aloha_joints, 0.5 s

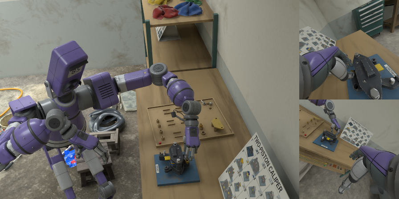R joints 130 42 -65 111 -88 81 -156, 481 -54 1089, 0 1 -100, 67 74 1, 96, tips 15 -12 123, 21 106 124, 4 106 125, -13 107 122. L joints -32 111 54 84 127 -45 -24, 571 355 921, -4 -20 -98, -90 43 -5, 17, tips 15 -30 124, 24 -61 125, 5 -64 125, -10 -43 56. Torso joints 344. Base. Camera 1479 -371 2014, -71 43 -55, 56 83 -7
[-0.551, 1.931, 0.938, 1.465, 2.210, -0.791, -0.421, 0.18, 0.015, -0.030, 0.124, 0.024, -0.061, 0.125, 0.005, -0.064, 0.125, -0.010, -0.043, 0.056, 2.269, 0.738, -1.143, 1.942, -1.539, 1.415, -2.717, 1.00, 0.015, -0.012, 0.123, 0.021, 0.106, 0.124, 0.004, 0.106, 0.125, -0.013, 0.107, 0.122, 0.344, 0.000, 0.000, 0.000]

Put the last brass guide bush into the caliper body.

[-0.387, 1.781, 0.932, 1.487, 2.140, -0.967, -0.407, 0.30, 0.015, -0.025, 0.124, 0.024, -0.068, 0.125, 0.006, -0.069, 0.125, -0.010, -0.040, 0.065, 2.269, 0.738, -1.143, 1.942, -1.539, 1.415, -2.717, 1.00, 0.015, -0.012, 0.123, 0.021, 0.106, 0.124, 0.004, 0.106, 0.125, -0.013, 0.107, 0.122, 0.344, 0.000, 0.000, 0.000]
